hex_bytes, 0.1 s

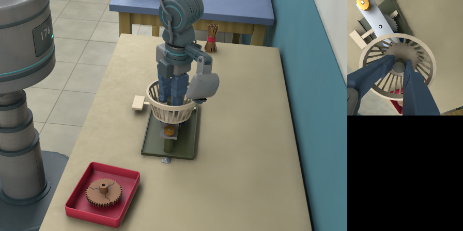R 38 654 908, 0 100 0, 59 0 -80, 26. Camera 771, 3 60 80, 100 -5 0

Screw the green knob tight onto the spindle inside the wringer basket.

8008008008008008008AB
